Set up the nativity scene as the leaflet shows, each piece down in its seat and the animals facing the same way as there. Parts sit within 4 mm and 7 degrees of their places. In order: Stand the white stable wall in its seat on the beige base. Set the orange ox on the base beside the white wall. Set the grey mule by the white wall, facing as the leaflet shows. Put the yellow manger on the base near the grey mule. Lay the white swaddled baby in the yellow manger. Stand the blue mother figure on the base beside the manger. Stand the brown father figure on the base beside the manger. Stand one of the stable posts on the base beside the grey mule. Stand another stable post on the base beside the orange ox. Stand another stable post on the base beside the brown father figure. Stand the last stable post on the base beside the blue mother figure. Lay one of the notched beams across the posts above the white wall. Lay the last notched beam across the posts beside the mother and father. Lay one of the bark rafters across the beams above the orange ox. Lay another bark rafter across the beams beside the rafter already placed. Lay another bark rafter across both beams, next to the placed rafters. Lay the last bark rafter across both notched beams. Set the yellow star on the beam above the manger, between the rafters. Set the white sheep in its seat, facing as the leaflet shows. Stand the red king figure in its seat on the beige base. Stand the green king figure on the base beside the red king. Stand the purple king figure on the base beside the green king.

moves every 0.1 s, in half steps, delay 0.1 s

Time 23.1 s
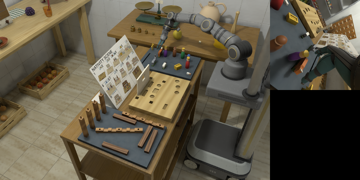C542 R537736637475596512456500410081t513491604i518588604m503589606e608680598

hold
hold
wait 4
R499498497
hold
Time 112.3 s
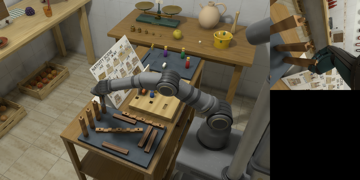C542 R443720491522586546409500542018t513524604i517554605m503554605e528655435

R501380503
R503366504
R505362504
R511360510
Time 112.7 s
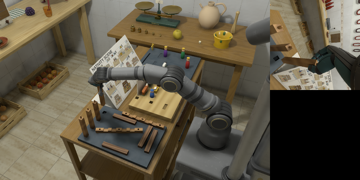C542 R443700491521586546409500542017t513524604i517554605m503554605e531650436

R515362514
R526366524
R536372535
R549384550
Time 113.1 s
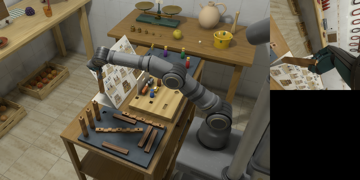C542 R446677494521586546409500542017t513524604i517554605m503554605e534648438

R562396564500502500500
R574416576
R585432586
R591448591
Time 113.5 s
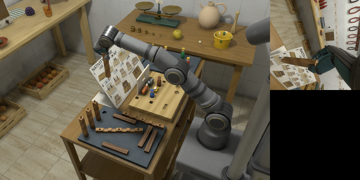C542 R456660504522586546410500543017t513524604i517554605m503554605e537647442

R596462596
R598474596500502500500
R597484598
R597492598
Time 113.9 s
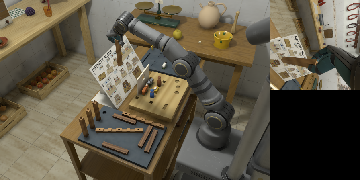C542 R473654520522586546410500543017t513524604i517554605m503554605e545641447

R599500599
R599510599
R598518596
R596530596500502500500
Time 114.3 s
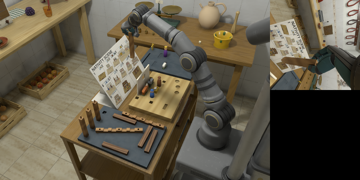C542 R489654537522586546410500544017t513524604i517554605m503554605e553639453

R592540594
R586558589
R579576581
R566594565
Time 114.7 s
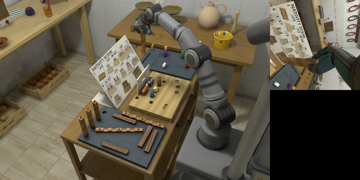C542 R505662553522586545410500544017t513524604i517554605m503554605e559640458

R552610552
R536622535
R525632526
R514636513
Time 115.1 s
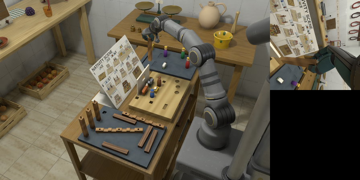C542 R513681562522586545410500544017t513524604i517554605m503554605e564641462

R507638508
R503632504
R502624501
R502590501
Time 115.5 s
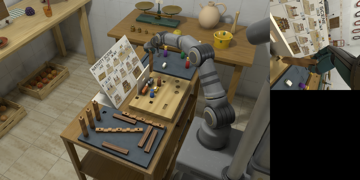C542 R515704563522586545410500544017t513524604i517554605m503554605e564643465

R500556500
R500522500
hold
hold
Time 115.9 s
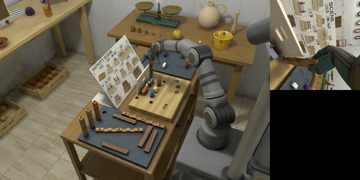C542 R515714563522586545410500544017t513524604i517554605m503554605e564646467

hold
hold
hold
hold
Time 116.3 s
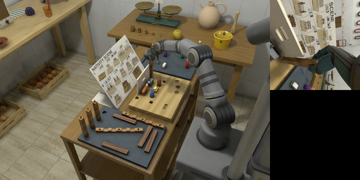C542 R515714563522586545410500544017t513524604i517554605m503554605e564646467

hold
hold
R499498497
hold
hold
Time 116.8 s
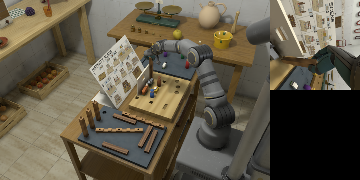C542 R515714563522586545410500544017t513524604i517554605m503554605e564646467

hold
hold
R498504499
R496508498502498501500
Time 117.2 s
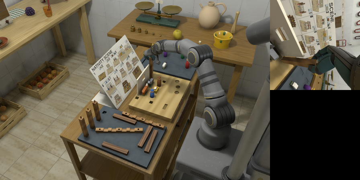C542 R515714563522586545410500544017t513524604i517554605m503554605e564645467

R496510498504498502500
hold
R498502499
hold
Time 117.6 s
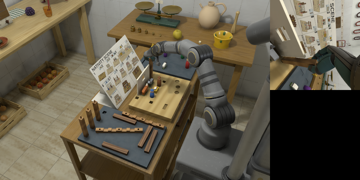C542 R515715563521586547410499544017t513524604i517554605m503554605e564645467

hold
hold
hold
R498500499503500499500
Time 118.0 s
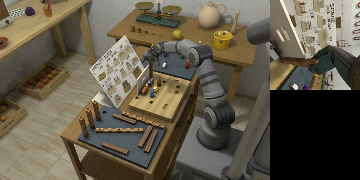C542 R515715563521586547410498543017t513524604i517554605m503554605e564645467

R499502497
R499504497
R500504500501500498500
R500508500
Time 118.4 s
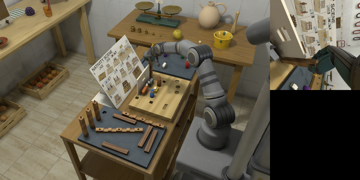C542 R514715562521585548410498543017t513524604i517554605m503554605e563645467

R500512500
R500520500
R500526500
R500530500
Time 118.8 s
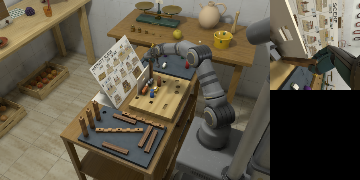C542 R514718562522585548410499543017t513524604i517554605m503554605e563646467

R500528500
R500518500
hold
hold
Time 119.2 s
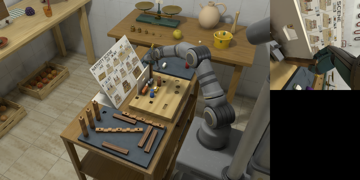C542 R514722562522585548410499543017t512524604i517554605m503554605e562647469

hold
Rt501501500i500499500
Rt501500500i500500501
Rt500499500i500501500m500501500
Rt500498500i500502500m500502500
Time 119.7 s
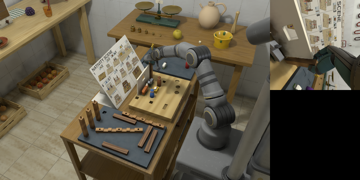C542 R514722562522585548410499543018t513523604i517554606m503554605e562647469

Rt500497500i500503499m500503500
Rt500497500i500503500m500504500
Rt500494500i500508500m500507500
hold
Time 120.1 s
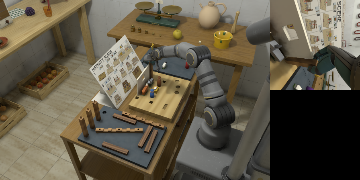C542 R514722562522585548410499543023t513521604i517557605m503557605e562647469

Rt500496500m500505500
hold
hold
Rt500499500
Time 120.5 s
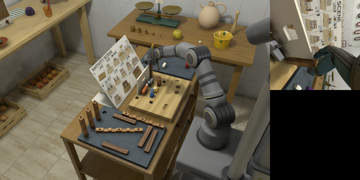C542 R514722562522585548410499543035t512516604i517564605m503564605e562647469

R500496500
R500488500
R500474500
R500460500
R498448499
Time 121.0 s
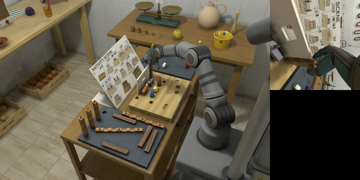C542 R514720562522585548410499543036t512515604i517564605m503564605e563647468

R497446496499500502500
R481452480494500504500
R453468450486500506500
R426480424480500508500
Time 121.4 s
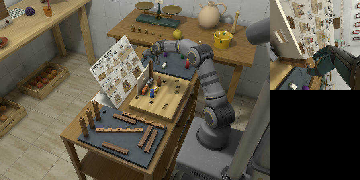C542 R513711561521586547410498543036t512515604i517564605m503564605e564644466

R412490406480502508500
R408494402483502507500
R407496399483502507500
R407498399483500507500
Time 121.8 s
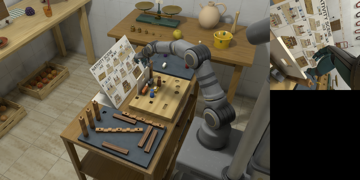C542 R498710545517591537410499544036t512515604i517564605m503564605e559641459

R407498399483500507500
R407498399486500506500
R407498399486500506500
R407498399486500506500
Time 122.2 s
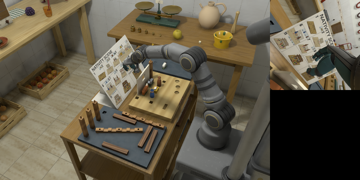C542 R482709527513595529411499545036t512515604i517564605m503564605e553639452

R408498402486502506500
R409500400486502506500
R409500400486502506500
R407500399486500506500
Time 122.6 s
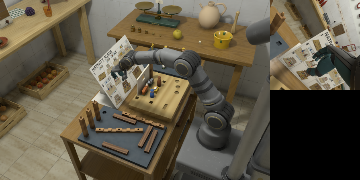C542 R466709510510597521411500546036t512515604i517564605m503564605e547640446

R406500401485500508500
R408500402485500508500
R409502400482500509500
R413504404482500509500
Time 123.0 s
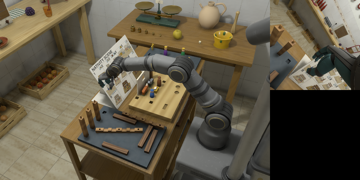C542 R450710493506599512411500546036t512515604i517564605m503564605e540643442

R419508411480502510500
R438510434482502509500
R463512462
R486510487
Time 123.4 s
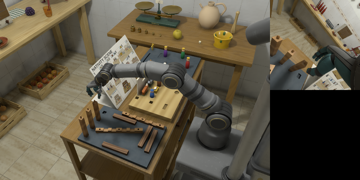C542 R437711478501600501412501547036t512515604i517564605m503564605e533649439

hold
hold
hold
hold
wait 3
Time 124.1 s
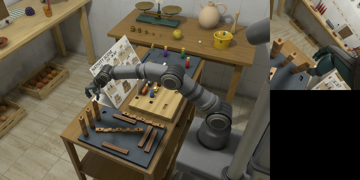C542 R436712477500600500412500547036t512515604i517564605m503564605e532650439

R501500503
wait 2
R502508501500498500500
R502520501502496501500
R501536503
R501548503503496499500
